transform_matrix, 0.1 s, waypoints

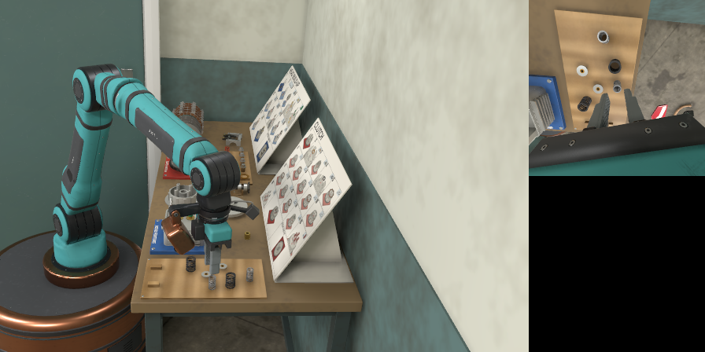R 420 -718 66, -1 0 -100, 17 -99 0, 27. Camera 265 -1710 776, 23 87 -44, 97 -22 7
matrix: 0.985 0.171 -0.006 0.420 0.171 -0.985 0.004 -0.718 -0.005 -0.005 -1.000 0.066; gripper: 0.027

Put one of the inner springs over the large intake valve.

matrix: 0.985 0.171 -0.006 0.422 0.171 -0.985 0.004 -0.718 -0.005 -0.005 -1.000 0.030
